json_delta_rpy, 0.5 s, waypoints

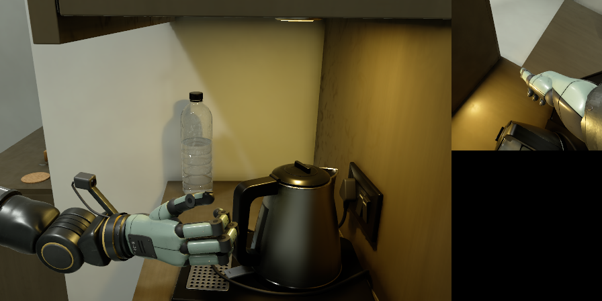R -29 -651 191, 42 -89 19, -91 -42 6, 0, tips 64 95 79, 23 67 97, 5 70 104, -13 65 98. Camera -517 -638 441, 94 -2 -33, -2 -100 1

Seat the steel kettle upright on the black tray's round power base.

{"arm": {"position": {"x": -3.0, "y": 7.7, "z": 1.9}, "rotation": {"roll": 0.8, "pitch": 0.0, "yaw": -0.6}, "thumb": {"thumb_x": -0.2, "thumb_y": 0.9, "thumb_z": 0.5}, "index": {"index_x": 0.0, "index_y": 0.1, "index_z": -0.1}, "middle": {"middle_x": 0.2, "middle_y": 0.8, "middle_z": 0.2}, "ring": {"ring_x": 0.0, "ring_y": 0.1, "ring_z": 0.0}}}
